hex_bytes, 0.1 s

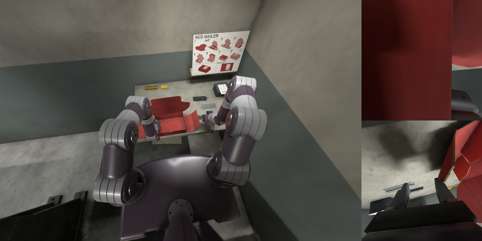R 174 778 495, -28 77 58, -95 -16 -25, 65. L -200 825 477, -9 63 77, -99 4 -14, 7. Base. Camera 862, 0 86 51, 100 0 0

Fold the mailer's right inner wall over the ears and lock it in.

7D289F7B087D7FF8024EF7FF7FA8017E9807826FFF800800800
